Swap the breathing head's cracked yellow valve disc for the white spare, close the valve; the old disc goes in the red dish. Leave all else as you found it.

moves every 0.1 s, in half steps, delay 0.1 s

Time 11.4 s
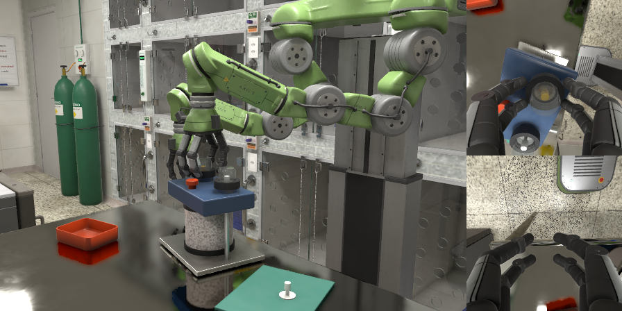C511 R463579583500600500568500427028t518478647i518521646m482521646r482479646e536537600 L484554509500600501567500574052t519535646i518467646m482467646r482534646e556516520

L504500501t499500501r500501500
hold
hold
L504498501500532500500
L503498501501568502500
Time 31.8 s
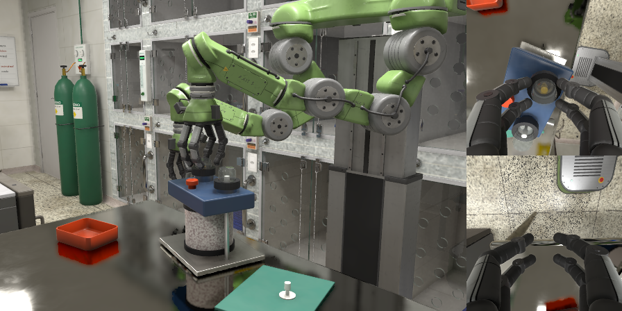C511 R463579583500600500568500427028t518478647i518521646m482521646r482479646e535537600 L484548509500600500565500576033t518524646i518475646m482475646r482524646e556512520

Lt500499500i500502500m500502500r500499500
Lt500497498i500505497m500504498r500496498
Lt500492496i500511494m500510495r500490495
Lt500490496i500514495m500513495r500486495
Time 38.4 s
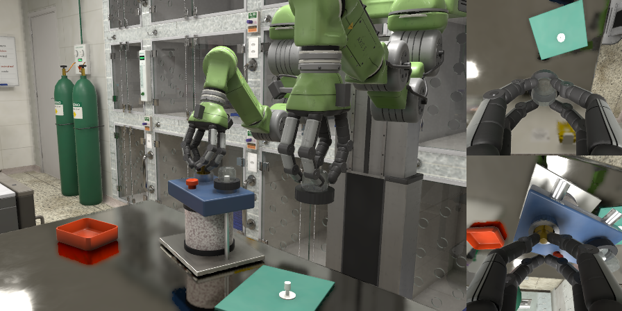C511 R482550506481594472583500444008t518488646i518511646m482507644r482493644e530535577 L532534410500600500574500567016t519516645i518483645m482484645r482516645e574493471

R493462504t500509497i500487495m500492497r500508497 Li502512496m502509497r502490496
R477460506500502500500 Li502512496m502508497r502489496
R454470507500508500500 Lt499493497i502512496m502508497r502490496
R425484508500512500500t500509496 Li502512495m502508497r502490496
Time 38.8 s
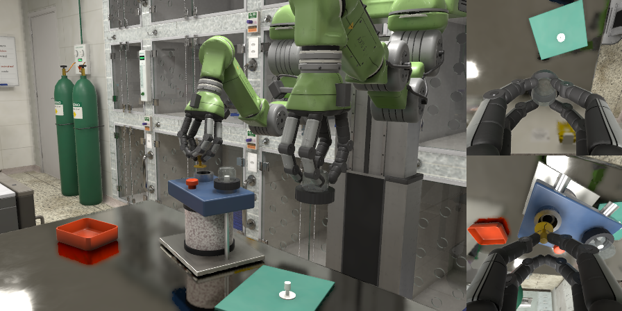C511 R478543506480594472582500443007t518488646i518511646m482506644r482494644e528531575 L532534410500600500574500567017t519516645i518483645m482484645r482516645e574493471

R404494509500516500500 Li502512495m502509497r502490496
R394498510500518500500 Li502512495m502509497r502490496
R394504512500518500500 Li502512496m502509497r502490496
R396514511499516503500 Li502512496m502509497r502490496
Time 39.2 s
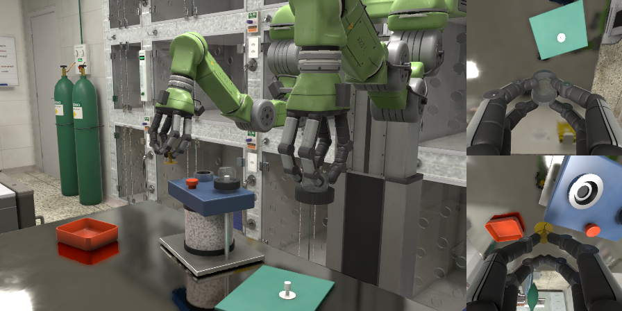C511 R458542508478594475575500434007t518489646i518511646m482506644r482494644e518527571 L532534410500600500574500567016t519516645i518483645m482484645r482516645e574493471

R403528511499516503500 Li502512496m502509497r502490496
R409546511499516503500 Li502512495m502509497r502490496
R415562509499514503500 Li502512495m502509497r502490496
R421572509499514503500 Li502512495m502509497r502490496
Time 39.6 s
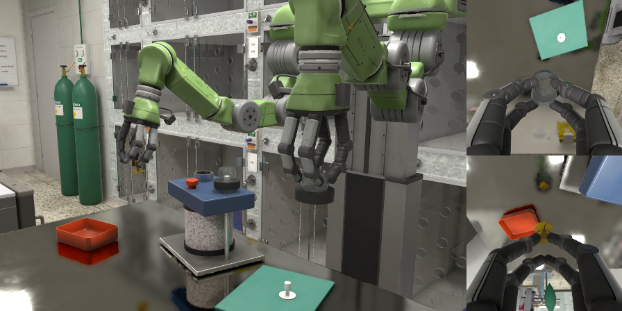C511 R438550510475594478567500426007t518489646i518511646m482506644r482494644e507527568 L532534410500600500574500567017t519516645i518483645m482484645r482516645e574493472

R425574508499512503500 Li502512495m502509497r502490496
R427576507499512503500 Li502512496m502509497r502490496
R429574507499512503500 Li502512496m502509497r502490496
R431570508499512503500 Li502512496m502509497r502490496
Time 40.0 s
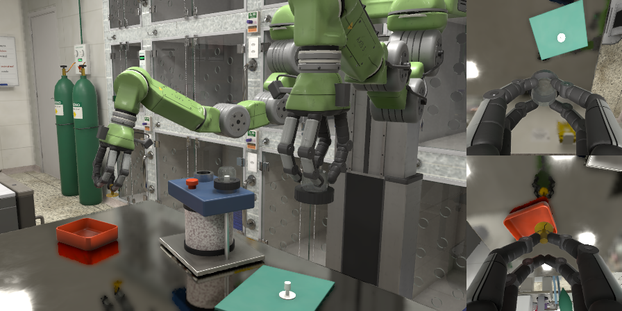C511 R422565511473594480561500421007t518489646i518511646m482506644r482494644e499530567 L532534410500600500574500567017t519516645i518483645m482484645r482516645e574493472

R441560507499510503500 Li502512495m502509497r502490496
R458544506499508503500 Li502512495m502509497r502490496
R476526504 Li502512495m502509497r502490496
R492510503 L503498503i502512495m502509497r502490496
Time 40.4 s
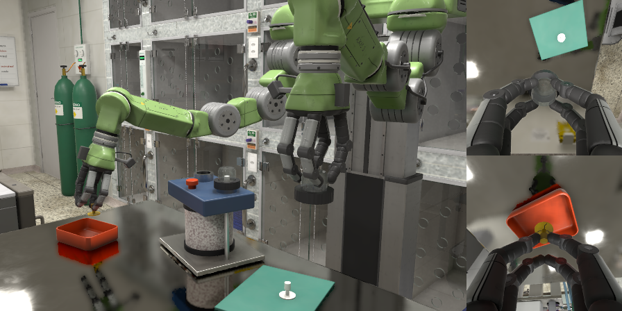C511 R410577512472594482555500417007t518489646i518511646m482506644r482494644e492529566 L532534410500600500574500567016t519516645i518483645m482484645r482516645e574493472

Li502512495m502509497r502490496
Li502512495m502509497r502490496
Li502512496m502509497r502490496
Li502512496m502509497r502490496
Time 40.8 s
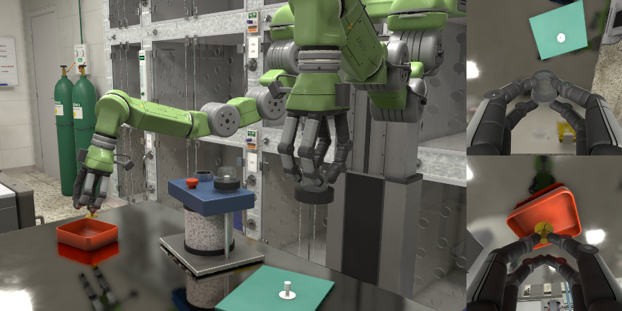C511 R410577512471594482555501417007t518489646i518511646m482506644r482494644e492529566 L532534410500600500574500567016t518516645i518483645m482484645r482516645e574493472

R501500502 Li502512496m502509497r502490496
R501516502 Li502512495m502509497r502490496
R503536503e500502500 Li502512495m502509497r502490496
R503552503 Li502512495m502509497r502490496
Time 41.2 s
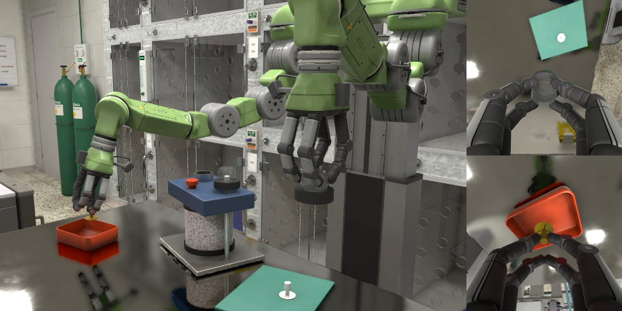C511 R409580512471594481555500417007t518489646i518511646m482506644r482494644e492530566 L532534410500600500574500567017t518516645i518483645m482484645r482516645e574493472

R503554503 Li502512495m502509497r502490496
R503546503 Li502512495m502509497r502490496
R503530501t500507497i500489496m500494497r500506497 Li502512496m502509497r502490496
R501514502t500503499i500496499m500498499r500502499 Li502512496m502509497r502490496
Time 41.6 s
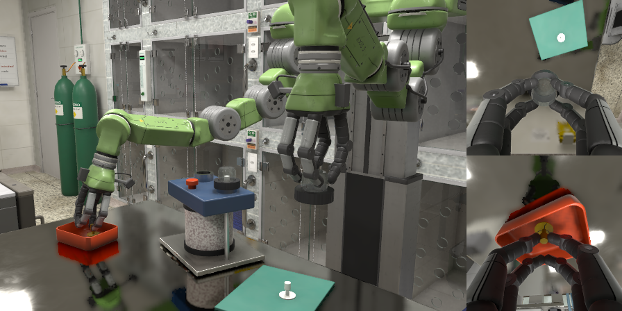C511 R409590512471594482555500417007t518489646i518511646m482506644r482494644e493532567 L532534410500600500574500567016t518516645i518483645m482484645r482516645e574493472

Rt500499500i500501500m500501500r500499500 Li502512496m502509497r502490496
Rt500499500m500501500r500499500 Li502512495m502509497r502490496
Rt500498500i500502500m500502500r500498500 Li502512495m502509497r502490496
Rt500498500i500502500m500502500r500498500 Li502512495m502509497r502490496
Rt500495500i500505500m500506500r500494500 Li502512495m502509497r502490496
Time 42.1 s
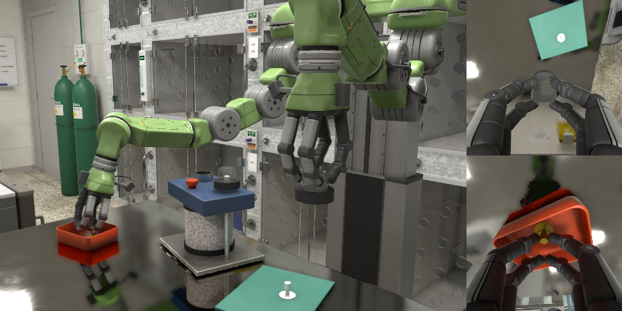C511 R409591512471594481555501417012t518486647i518514647m482508645r482492645e492532567 L532534410500600500574500567016t518516645i518483645m482484645r482516645e574493472

Rm500508501r500492501 Li502512495m502509497r502490496
Rm500508502r500492502 Li502512496m502509497r502490496
Li502512496m502509497r502490496
Rm500503501r500497501 Li502512496m502509498r502490497
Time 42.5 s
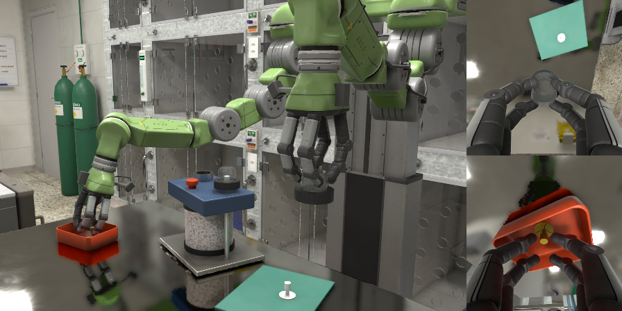C511 R409591512471594481555501417020t518482647i518518647m482516646r482484646e492532567 L532534410500600500574500567017t518516645i518483645m482484645r482516645e574493472

R503498503 Li502512495m502509497r502490496
R505498503m500501500r500499500 Li502512495m502509497r502490496
R505496503500498500500 Li502512495m502509497r502490496
Li502512496m502509497r502490496
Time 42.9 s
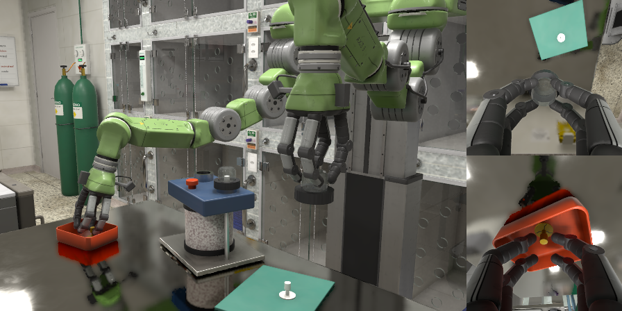C511 R410591512471594481555500417021t518482647i518518647m482518647r482482647e493533567 L532534410500600500574500567016t518516645i518483645m482484645r482516645e574493472

R501498502 Li502512496m502509497r502490496
Li502512496m502509497r502490496
R501490502 Li502512496m502509497r502490497
R503470503 Li502512495m502509497r502490496
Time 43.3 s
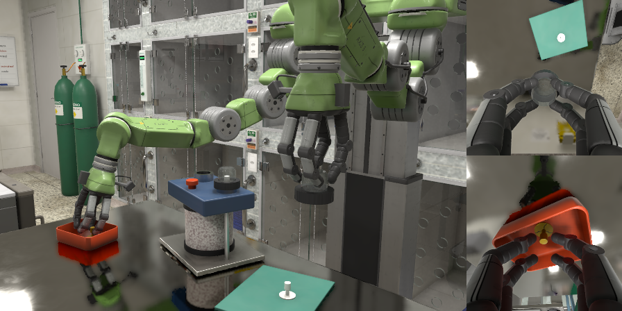C511 R410591512471594481556501417021t518482647i518518647m482518647r482482647e493533567 L532534410500600500574500567017t519516645i518483645m482484645r482516645e574493472

R510448499 Li502512495m502509497r502490496
R525428487500496500500 Li502512495m502509497r502490496
R544422475502492499500t500496500i500504500m500504500r500496500 Li502512496m502509497r502490496
R563426462501488497500 Lt499492497i502512496m502509497r502490496
